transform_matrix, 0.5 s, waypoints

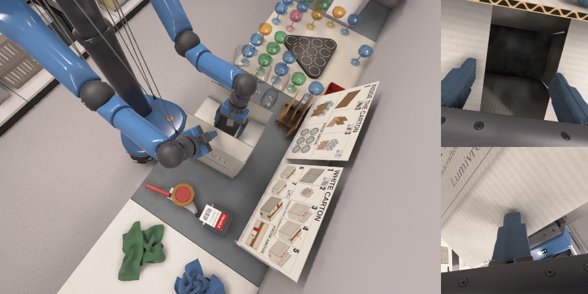R 679 58 399, -6 76 -65, -93 20 31, 0. L 677 146 332, 8 -26 -96, -95 -31 1, 94. Base. Camera 878 -148 1105, -19 26 -94, 66 75 7
right matrix: -0.367 -0.929 -0.055 0.679 -0.619 0.199 0.760 0.058 -0.695 0.313 -0.647 0.399; gripper: 0.000
left matrix: 0.302 -0.950 0.077 0.677 -0.914 -0.311 -0.262 0.146 0.273 0.008 -0.962 0.332; gripper: 0.094
base: 0.000 0.000 0.000

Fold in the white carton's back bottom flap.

right matrix: -0.242 -0.970 0.022 0.669 -0.744 0.200 0.638 0.091 -0.623 0.138 -0.770 0.380
left matrix: 0.297 -0.952 0.077 0.678 -0.914 -0.306 -0.265 0.145 0.276 0.008 -0.961 0.331
